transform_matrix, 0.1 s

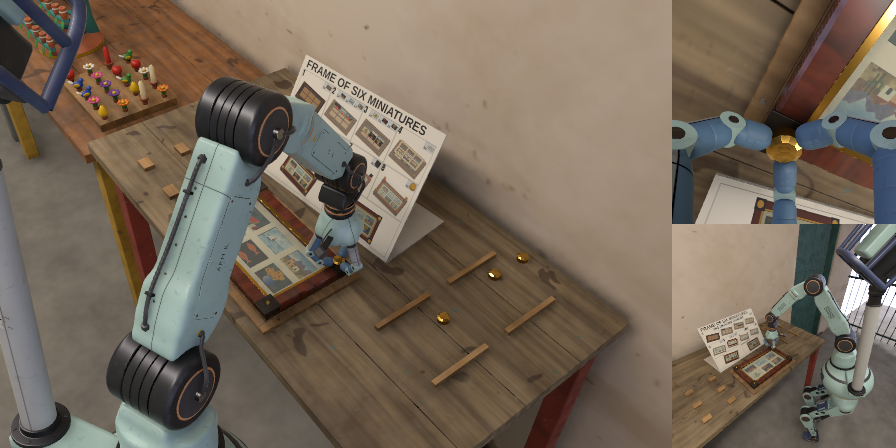R 441 -62 40, 0 0 -100, 49 87 0, 21, tips 0 -18 131, 16 9 132, -16 10 132. Base. Camera -453 -441 1075, 67 29 -69, 41 -91 1
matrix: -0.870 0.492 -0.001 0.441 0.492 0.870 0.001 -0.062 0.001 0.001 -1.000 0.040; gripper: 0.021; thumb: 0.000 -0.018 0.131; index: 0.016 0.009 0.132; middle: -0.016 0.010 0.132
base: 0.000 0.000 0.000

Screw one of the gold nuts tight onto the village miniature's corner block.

matrix: -0.545 0.839 -0.002 0.441 0.839 0.545 0.010 -0.063 0.009 0.004 -1.000 0.040; gripper: 0.006; thumb: 0.000 -0.015 0.130; index: 0.009 0.007 0.128; middle: -0.009 0.006 0.128
